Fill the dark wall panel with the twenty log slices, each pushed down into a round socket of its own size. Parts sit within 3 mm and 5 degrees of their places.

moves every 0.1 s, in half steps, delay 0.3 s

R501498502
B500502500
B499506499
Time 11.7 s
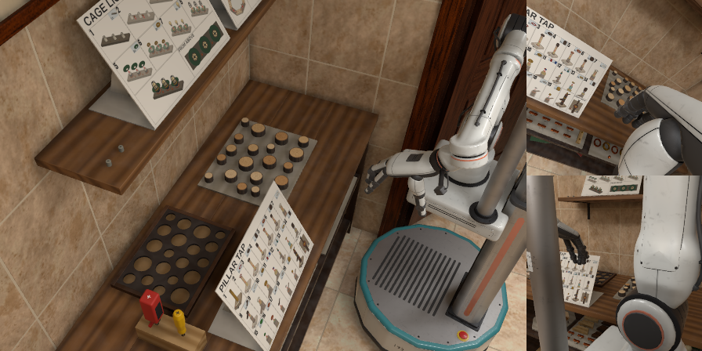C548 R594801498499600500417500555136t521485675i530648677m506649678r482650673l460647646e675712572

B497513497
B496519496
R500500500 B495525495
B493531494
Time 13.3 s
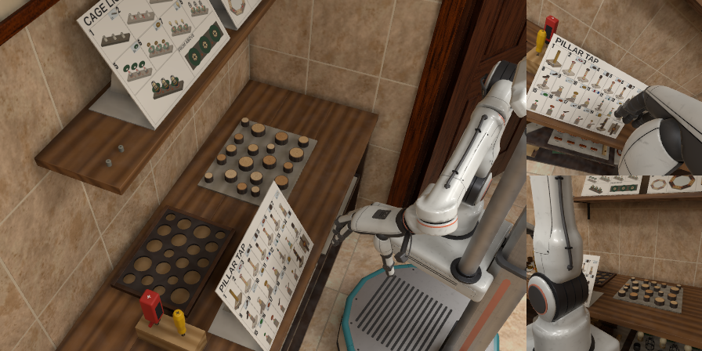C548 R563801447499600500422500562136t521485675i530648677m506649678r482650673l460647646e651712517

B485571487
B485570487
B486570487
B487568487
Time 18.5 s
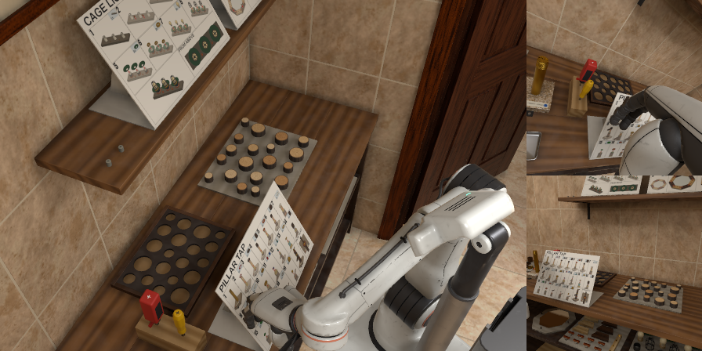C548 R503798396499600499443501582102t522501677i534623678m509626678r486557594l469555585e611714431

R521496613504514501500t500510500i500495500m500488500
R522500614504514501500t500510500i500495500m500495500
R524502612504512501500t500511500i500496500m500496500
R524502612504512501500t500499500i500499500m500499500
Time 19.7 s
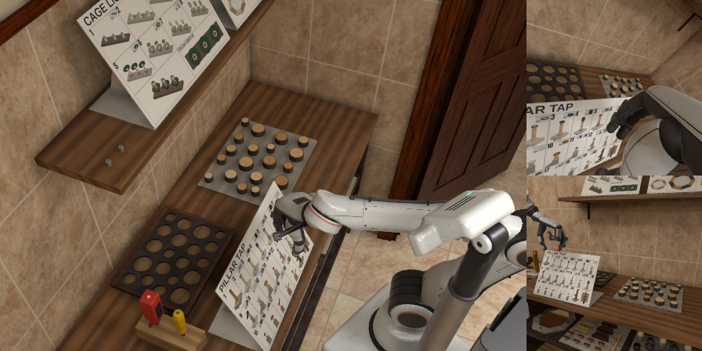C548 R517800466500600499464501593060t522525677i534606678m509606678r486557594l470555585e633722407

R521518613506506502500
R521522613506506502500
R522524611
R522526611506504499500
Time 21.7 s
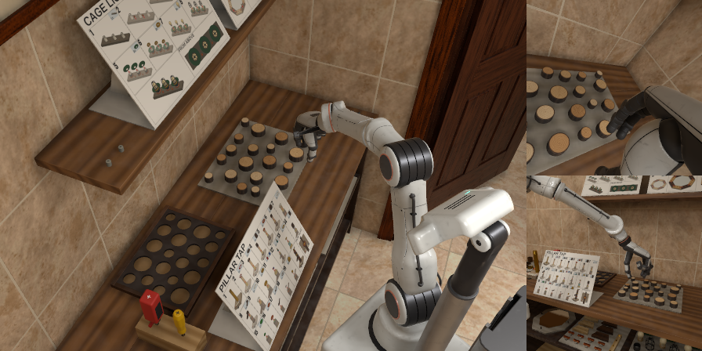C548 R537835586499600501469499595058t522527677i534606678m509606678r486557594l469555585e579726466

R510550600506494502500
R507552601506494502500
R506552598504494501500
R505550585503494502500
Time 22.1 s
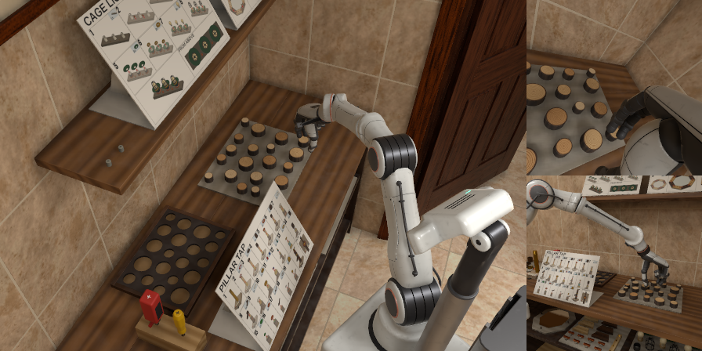C548 R539846608500600501466499594058t522527677i534606678m509606678r486557594l469555585e578743484

R503546574505496503500
R501540556506496502500
R498534539
R497520522
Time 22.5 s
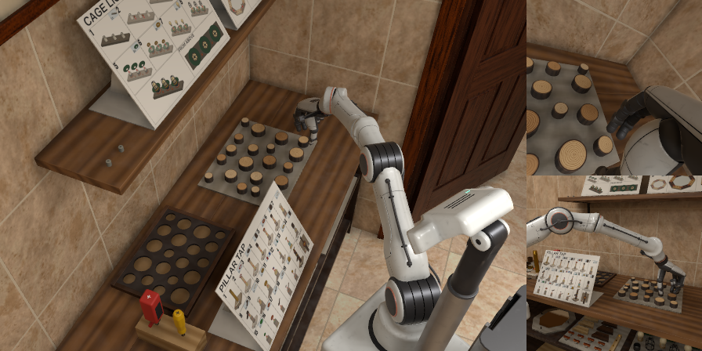C548 R541855625499600501462499592058t522527677i534606678m509606678r486557594l469555585e577761496

R498506506503500502500
hold
R499498497
hold
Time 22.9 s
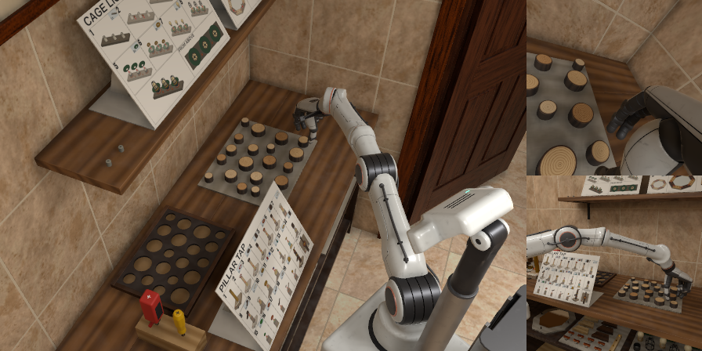C548 R541862633499600502460498592058t522527677i534606678m509606678r486557594l469555585e578778503

hold
hold
R499494497
hold
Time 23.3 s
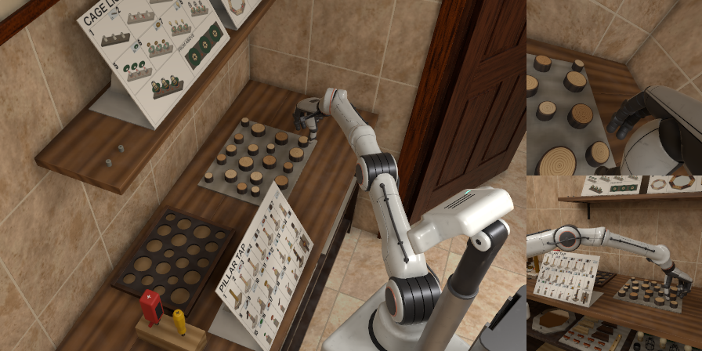C548 R541862633499600503460497592058t522527677i534606678m509606678r486557594l469555585e578777503

hold
hold
R496518499t500505500i500496500m500496500
R492536502i500495500m500495500
R493542500i500495500m500495500
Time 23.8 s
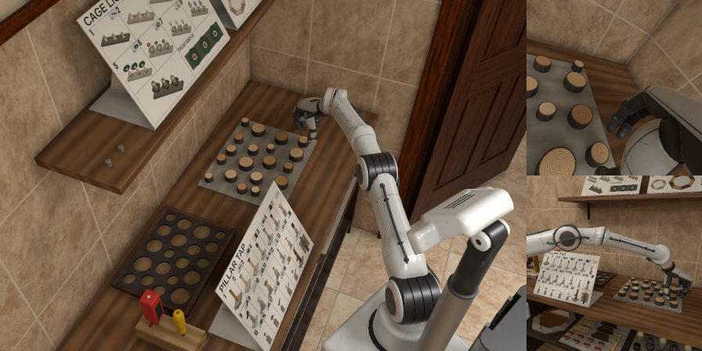C548 R541861633499600503460497592058t522527677i534606678m509606678r486557594l469555585e578777503

R497528501t499504500i500495500m500495500
R499520497t499504500i500495500m500495500
R499514497t500504500i500495500m500495500
Rt500504500i500495500m500495500
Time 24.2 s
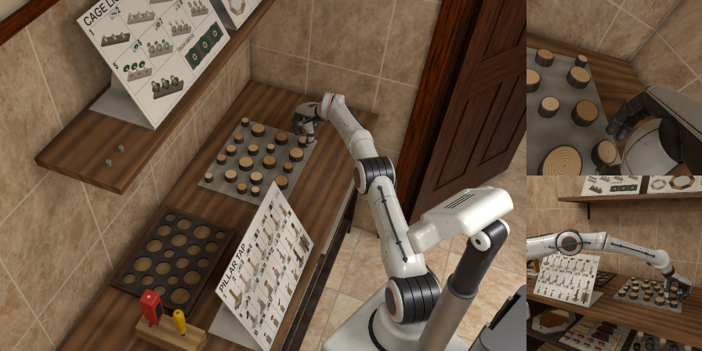C548 R540868634499600503460497592048t522531677i534601678m509601678r486557594l469555585e577782504

Rt500504500i500495500m500495500
Rt500505500i500495500m500495500
Rt500502500i500499500m500499500
R501494496t501507498i499498499m500498498r500501498l501500498
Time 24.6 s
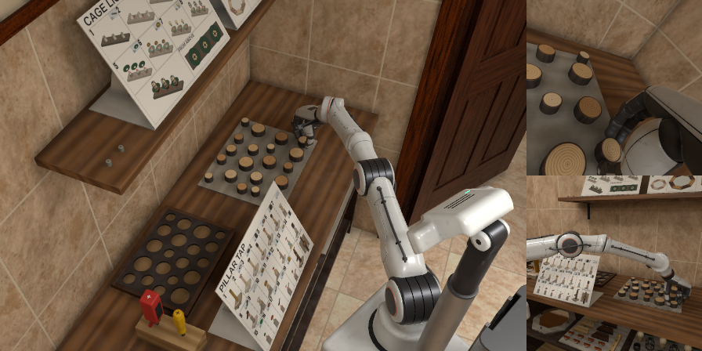C548 R539871634498600503460497592037t521536677i534594678m509594678r486557594l469555585e577784504

R501472496t501512497i499496499m500496498r500500496l501501496
R499448494500498500500t501514497i499494499m500494498r500500496
R487438484500494500500t501512497i499494498r500500496l501501496
R470448466500492500500t501512497i499493498m500493498r500500496l501501496
R450460442500488500500r500500496
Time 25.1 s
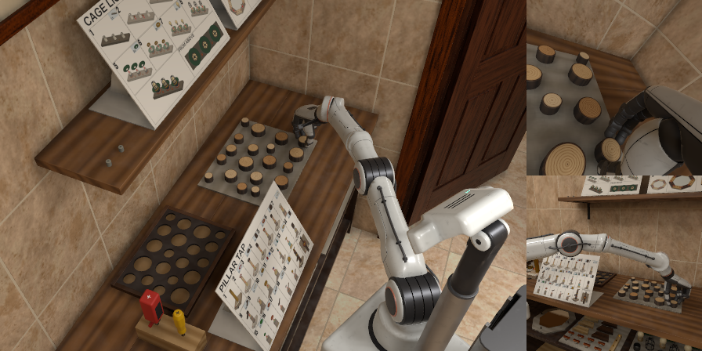C548 R539868634498600503460497592035t522537676i534594678m509594678r486557592l470556582e577780504

R436472423500484500500r500501496l500501497
R427484415498482499500r500501496l500501497
R425490414498482499500
R425494414497482501500r500501496l500501497
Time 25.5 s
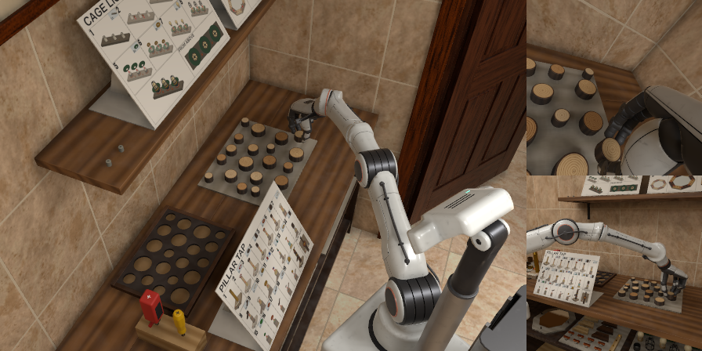C548 R533859627498600503455496589035t521537676i534593678m509594678r486557587l470557578e575769500

R429496416497482501500
R429496416497482501500
R427496415499482502500r499502498l500501498
R430496414499480502500
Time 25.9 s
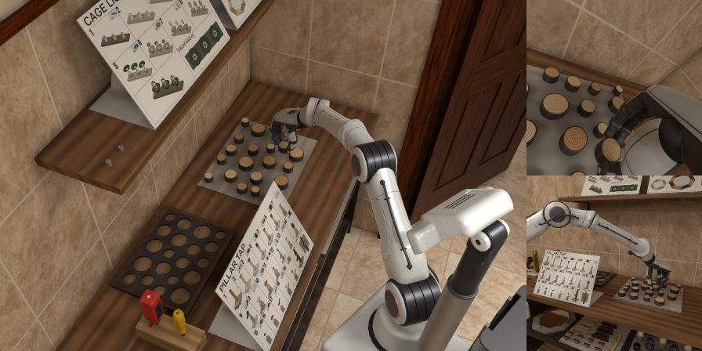C548 R517856609498600504444496582035t522537676i534593678m509594678r486558583l470558575e570754491

R429498412497478501500
R430498414497480501500
R431498415497480501500
R433496414497478501500
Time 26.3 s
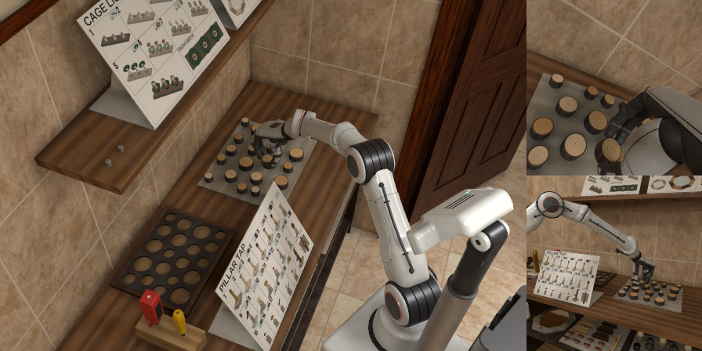C548 R502856591498600504433496574035t522537676i534593678m509594678r486560580l469560572e565745482

R432496411497478501500
R432498411499478502500
R432500411499476502500
R434498412499476502500
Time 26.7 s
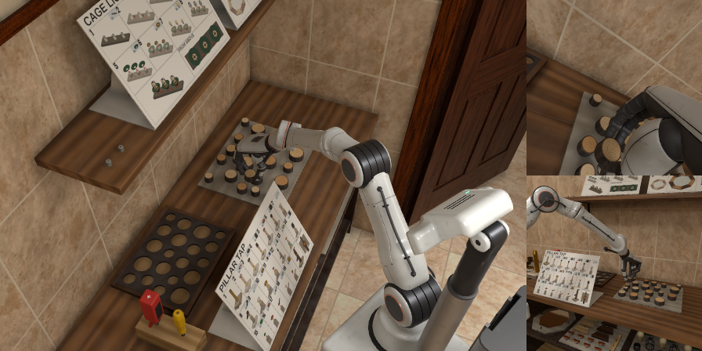C548 R484856569498600503421497561035t522537676i534593678m509594678r486560580l469560572e560739474

R435498410497476501500
R436498412497476501500
R436500412499476502500
R438500410499476502500
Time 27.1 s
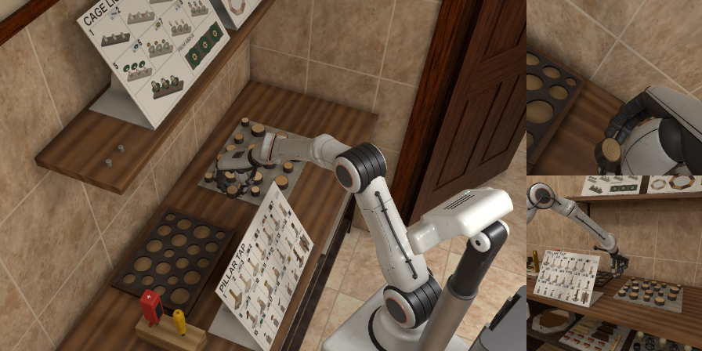C548 R470856550497600503411496546035t522537676i534593678m509594678r486560580l469560572e555737467

R439500408497474501500
R440500409497474501500
R440500409499474502500
R441502408499474502500
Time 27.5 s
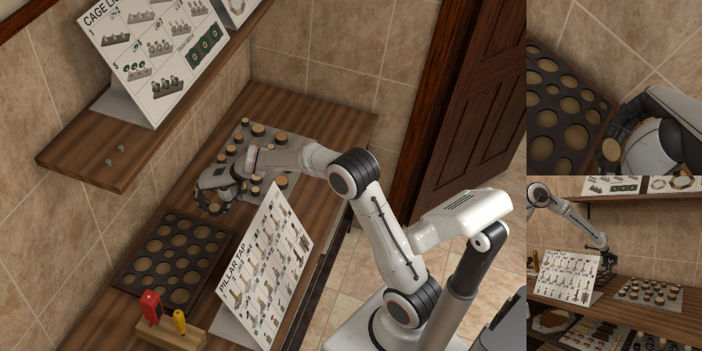C548 R457856533497600502405497531035t522537676i534593678m509594678r486560580l469560572e551736463

R444504407499474502500
R449506415496476502500
R455510427498478503500
R468516447499482502500
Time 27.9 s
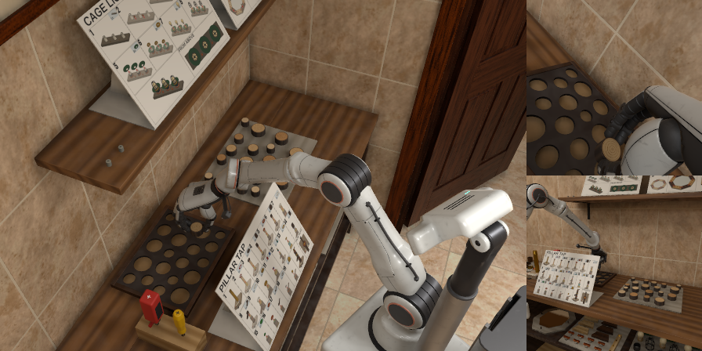C548 R442857510497600501400497509035t522537676i534593678m509594678r486560580l469560572e544737457

R481520463499488502500
R493512486499494502500
hold
hold
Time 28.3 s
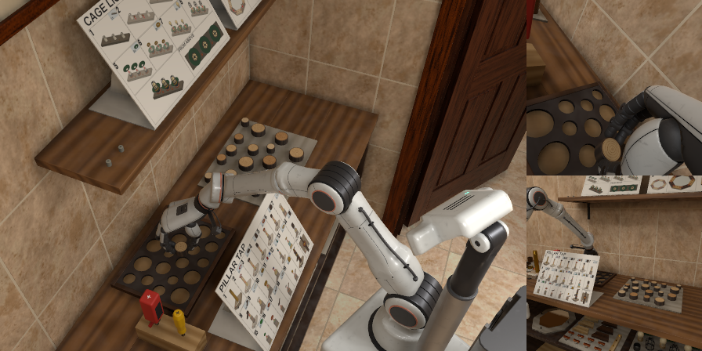C548 R433860496497600501400497494035t522537676i534593678m509594678r486560580l469560572e539739454

hold
R503498499
hold
R504498501
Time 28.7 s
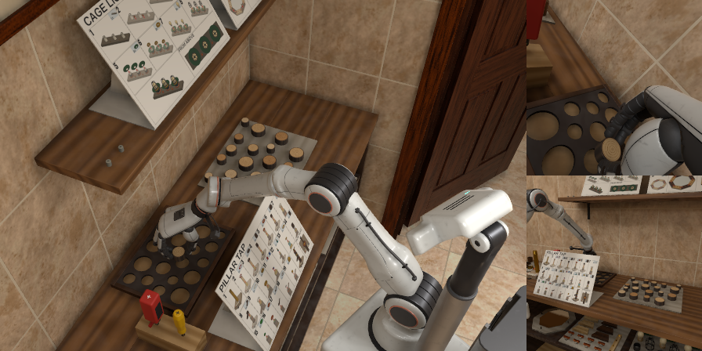C548 R433862495497600500400497492035t522537676i534593678m509594678r486560580l469560572e539740455

hold
hold
hold
R508518498
R512536496
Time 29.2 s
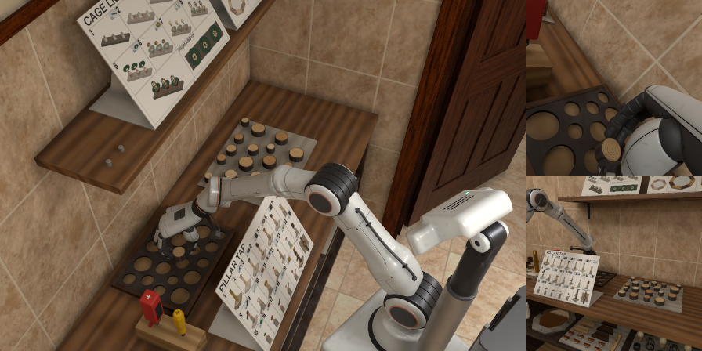C548 R433862495497600500400497493035t522537676i534593678m509594678r486560580l469560572e539740455

R509536497
R503520499
R503514499
R503514499
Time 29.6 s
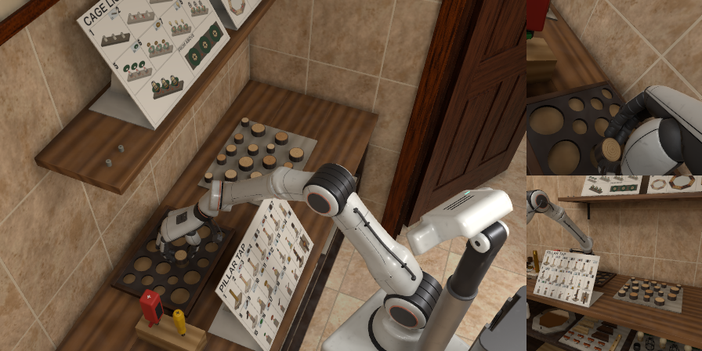C548 R434868494497600500400497492035t522537676i534593678m509594678r486560580l469560572e537742456

R503512499
R503512499
hold
R503502499
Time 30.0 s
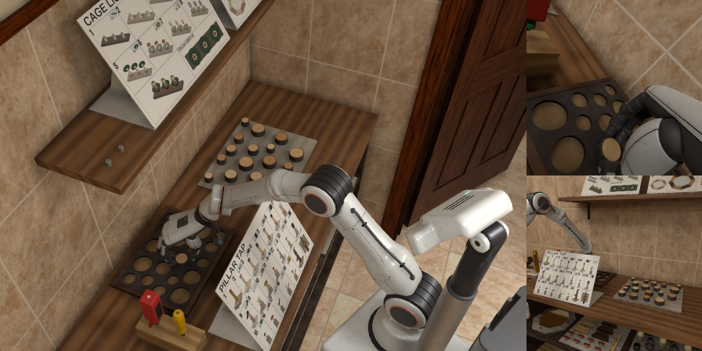C548 R434871494497600500400497492035t522537676i534593678m509594678r486560580l469560572e536743457

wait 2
Rt500506499i500497499m500497499
R503500499t500501500i500500501m500499500
R503498499t500499500i500501500m500501500
Rt500498500i500502500m500502500
R503496499t500498500i500502500m500503500
R503490499t500497500i500503500m500503500
R503470499t500492500i500509500m500509500r500500504l501498504
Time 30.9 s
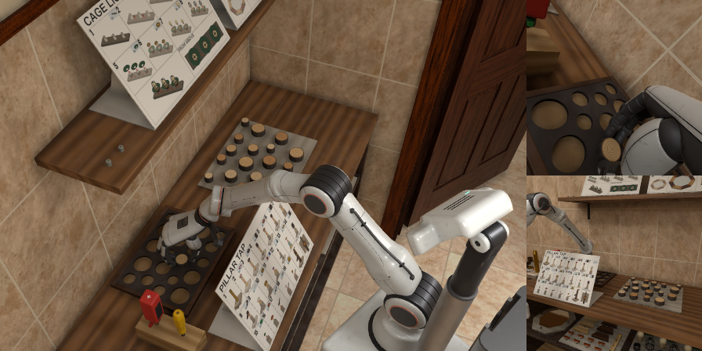C548 R434872494497600500400497493038t521535676i534595678m509595678r486560580l469560572e536744457

R505452503t500491500i500511500m500511500r500498505l500498504
R514446519499504502500i500509500r500496506l501497508
R525456538498510499500r500498508l500499505
R537468563498514499500l500500505
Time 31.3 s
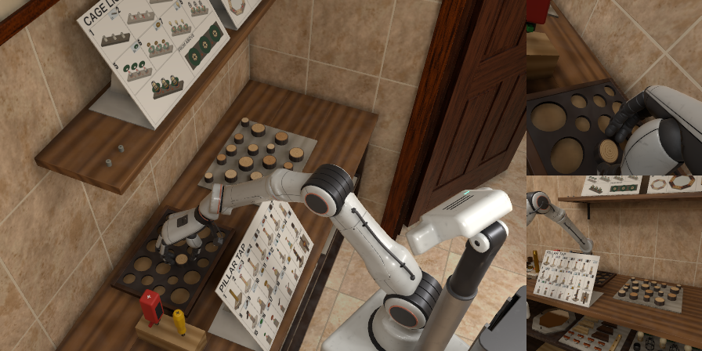C548 R434868494497600500400497493050t521530676i534601678m509601678r486560582l469558574e537742456

R548480583500516500500r500501505l501500502
R555490590500516500500r500500503l501500502
R557494591500518500500r500500503l501500502
R555498590500520500500l500500502
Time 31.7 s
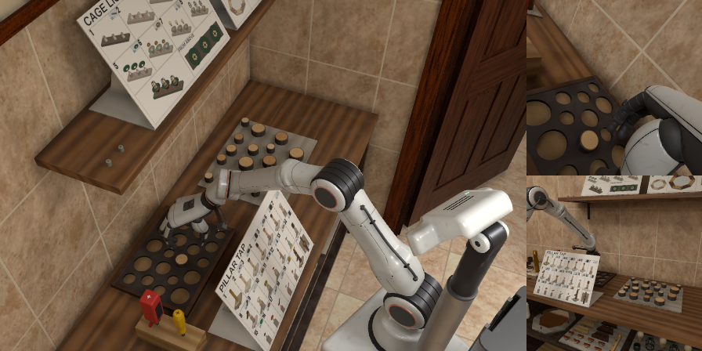C548 R440860505496600500400496501061t521525676i534607678m509608678r486557590l469557581e542738457

R555498590501520498500l500499502
R555498590501520498500
R555498590501520498500l501499501
R558498589503520499500
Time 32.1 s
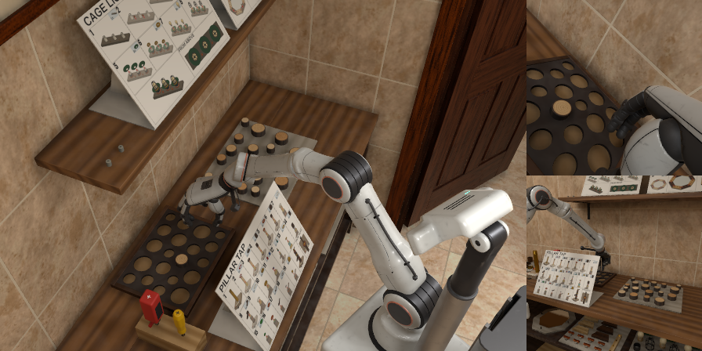C548 R453859527496600500401496516061t521525676i534607678m509608678r486557594l469556584e549738465

R556498588503522499500
R556498588501522498500
R556500588501520498500
R559498588503520499500
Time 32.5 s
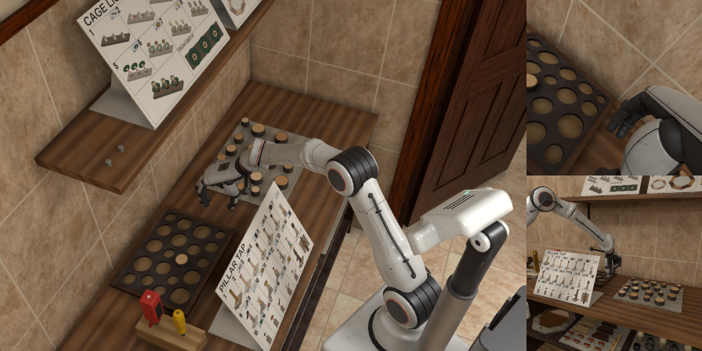C548 R465859547496600500405497532061t521525676i534607678m509608678r486557594l470555585e553741471

R560498586503522499500
R559496585503522499500
R560498586503520499500
R561498585502520501500
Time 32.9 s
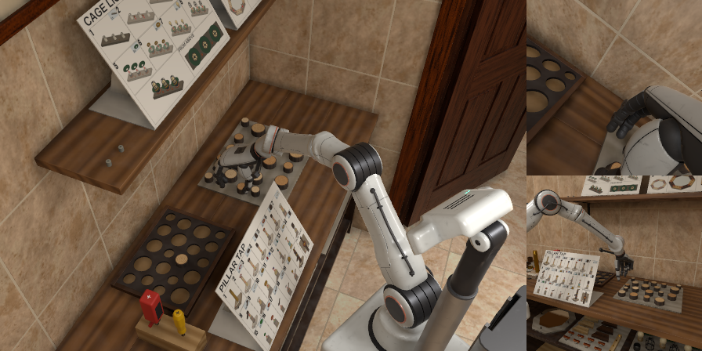C548 R478859567497600501411497546061t521525676i534607678m509608678r486557594l470555585e558744478

R561500585502520501500
R562500583503518499500
R562502583503518499500
R560508576503516499500
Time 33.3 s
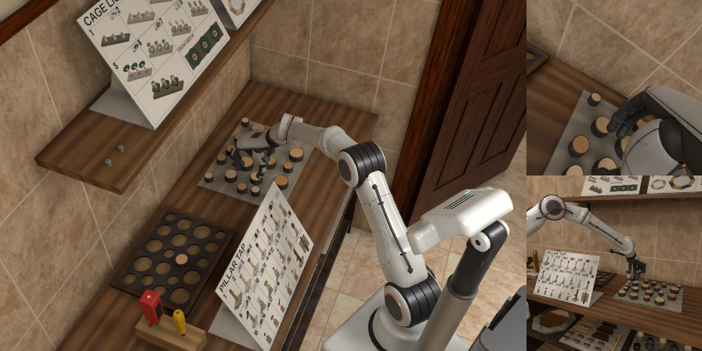C548 R489859583497600501418497558061t521525676i534607678m509608678r486557594l470555585e561749483

R551516563501514498500
R534522542503510499500
R520524523503508499500
R507516507
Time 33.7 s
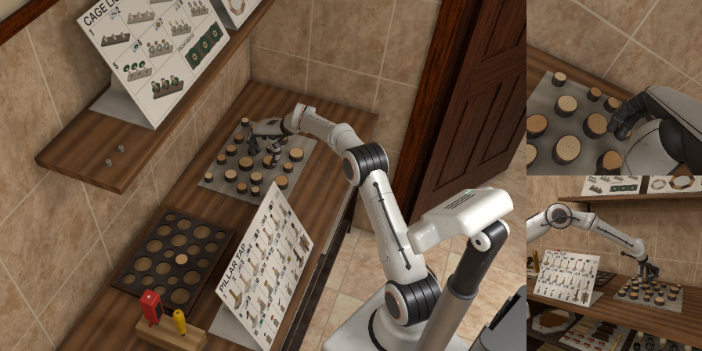C548 R502861601497600501426497568061t521525676i534607678m509608678r486557594l470555585e565757491

hold
hold
hold
hold
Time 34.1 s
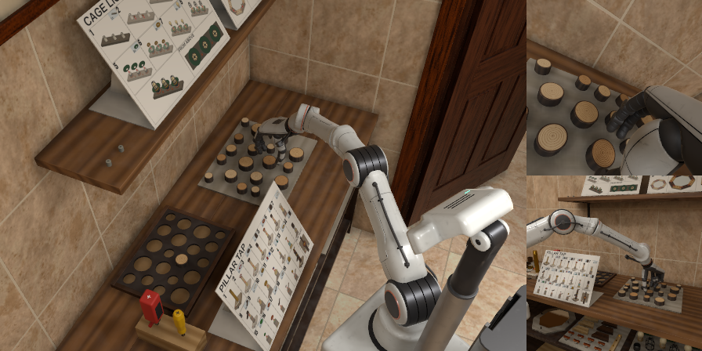C548 R506865606497600501430497571061t521525676i534607678m509608678r486557594l470555585e567762494

hold
hold
R498496496
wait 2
R501498498
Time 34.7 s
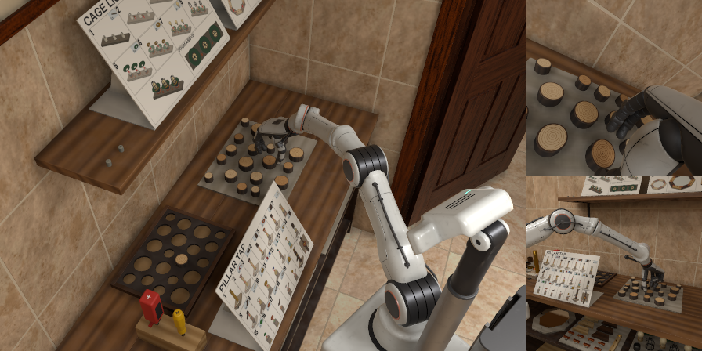C548 R506865606497600502430497571061t521525676i534607678m509608678r486557594l470555585e566762494

hold
R501510498t500505500i500494500m500495500
R501530498
R501536498i500494500m500495500
R501522498t500504500i500494500m500495500
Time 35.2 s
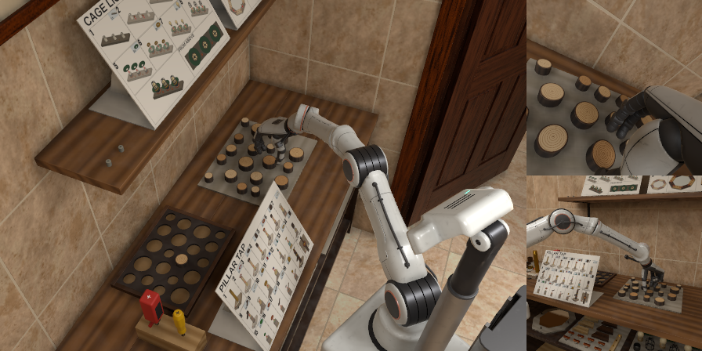C548 R506865606497600502430497571061t521525676i534607678m509608678r486557594l470555585e566762494

R500506500i500494500m500495500
R501502498t500499500i500499500m500495500
Rt500501500i500498500m500499500
Rt500506499i499497499m500498499r500500499l500500499
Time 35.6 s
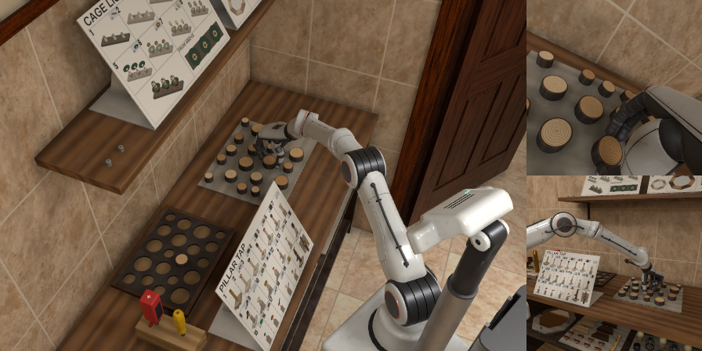C548 R506871606498600502430497571048t521530677i534599678m509600678r486557594l470555585e566765495

Rt501511498i499494498m500497498r500500496l500500496
R501484498t501514497i499493498m500495498l501501496
R501462498t501513498r500500496l501501496
R494444491500498500500m500495499r500500496l501501496
R484444477500494500500i499493499r500500496
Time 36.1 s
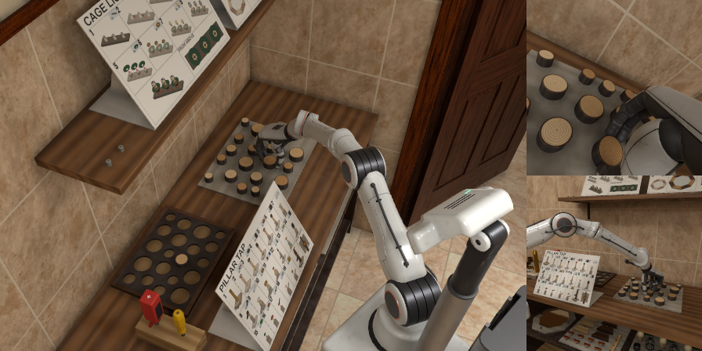C548 R506871606498600502430497571047t521530676i534598678m509599678r486557593l470556583e566765495

R466454458500492500500r500501496l500501497
R446468437500490500500r500501496l500501497
R435480425500488500500
R433490421498486499500r500501496l500501497
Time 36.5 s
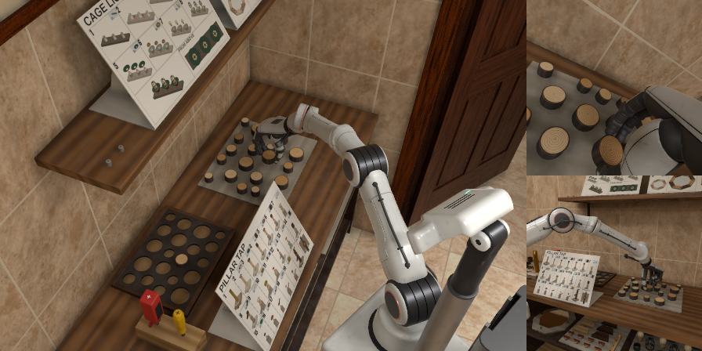C548 R504862604497600502428496570046t521531676i534598678m509599678r486557587l470557578e566760493

R432494418498488499500
R434498419500488500500
R434498419500488500500r499502498l500501498
R433498421497486501500
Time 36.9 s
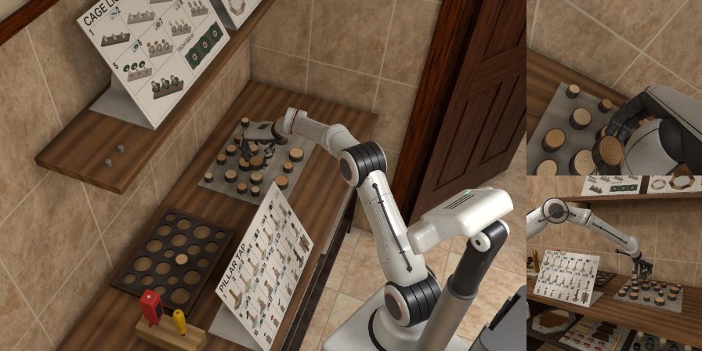C548 R489858587497600502422496562046t521531676i534598678m509599678r486558582l469558574e560749483

R433498421497486501500
R434498422499488502500r500502499
R434496422499488502500
R434498419500488500500
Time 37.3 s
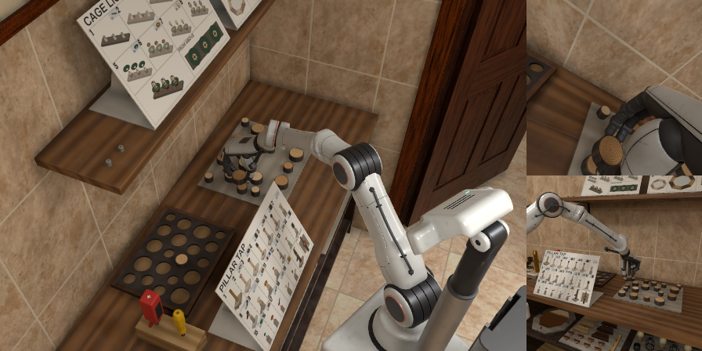C548 R474857570497600502416497555046t521531676i534598678m509599678r486560580l469559572e555745477

R433500421500488500500
R434498422497488501500
R434496422497488501500
R433496421499486502500
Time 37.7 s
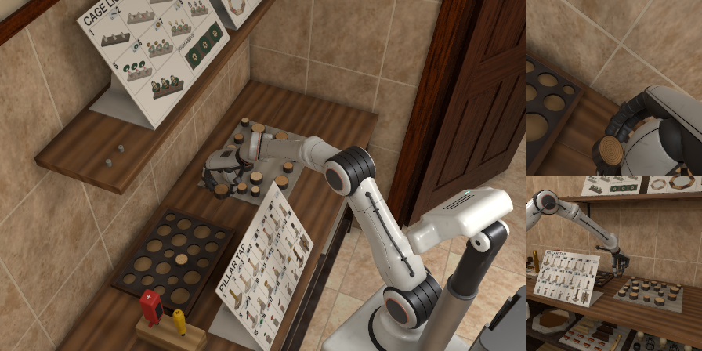C548 R461858555497600502412496548046t521531676i534598678m509599678r486561579l469559572e551743471

R434498422499486502500
R436500423499488502500
R438506424499488502500
R442512432499490502500
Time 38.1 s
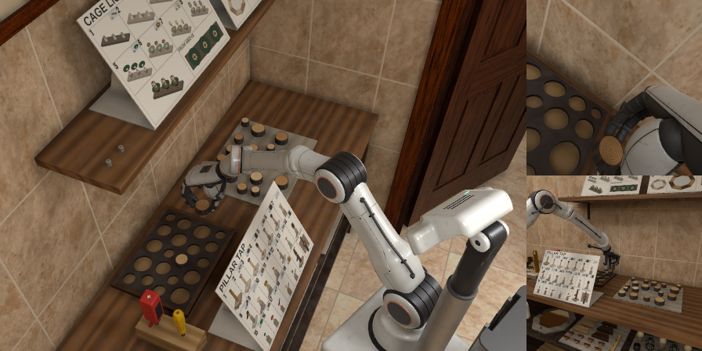C548 R446858538497600501408497539046t521531676i534598678m509599678r486561579l469559572e545742465

R457520449499492502500
R475526466499494502500
R488520485499496502500
R496508495
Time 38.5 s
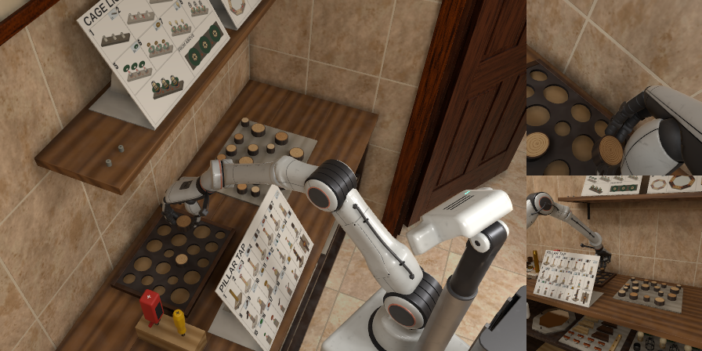C548 R431860520497600501405497530046t521531676i534598678m509599678r486561579l469559572e537745460

hold
hold
hold
hold
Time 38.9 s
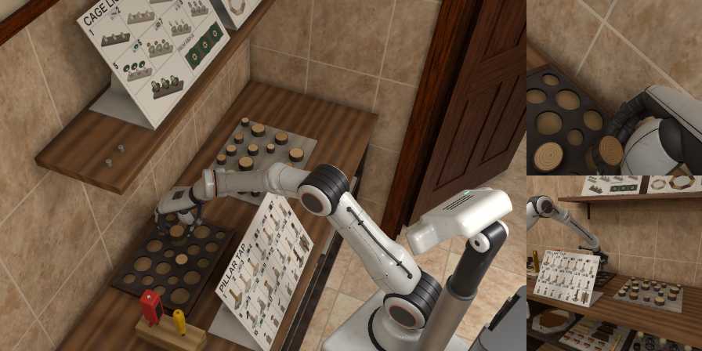C548 R428864517497600501404497528046t521531676i534598678m509599678r486561579l469559572e535747460

R504498501
R505498503
R505496503
hold
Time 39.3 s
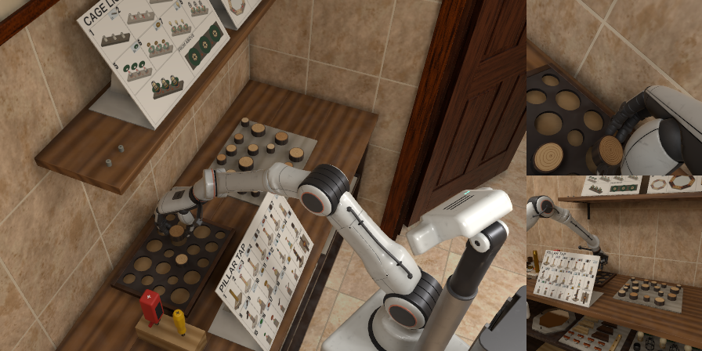C548 R428864517497600500404497528046t521531676i534598678m509599678r486561579l469559572e535747460

hold
hold
R502510497
R502522497
R502524497
